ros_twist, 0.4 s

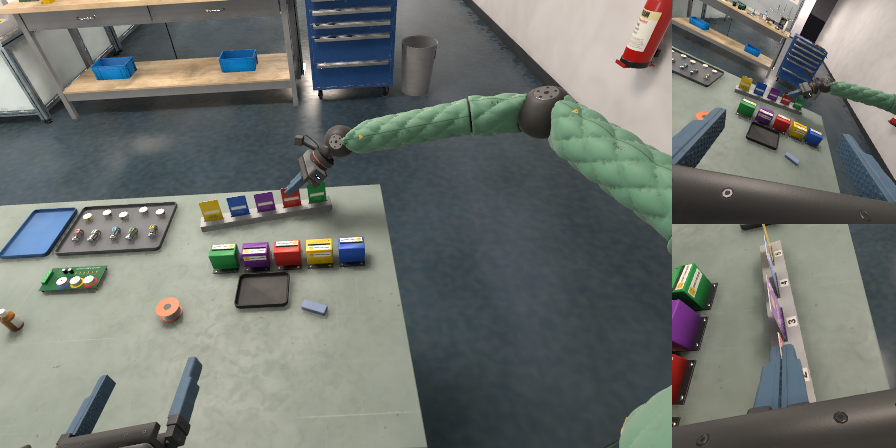R 1062 -217 82, 48 60 -64, 76 -65 -4, 0. L 710 368 340, 62 -76 -17, -73 -65 22, 110. Camera 383 381 791, 47 -55 -69, -79 -61 -5

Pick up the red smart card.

right_twist: {linear: {x: 0.001, y: 0.000, z: 0.151}, angular: {x: 0.00, y: 0.01, z: 0.00}}
right_gripper: {position: 0.000}
left_twist: {linear: {x: -0.011, y: 0.009, z: 0.004}, angular: {x: 0.15, y: -0.18, z: -0.04}}
left_gripper: {position: 0.106}
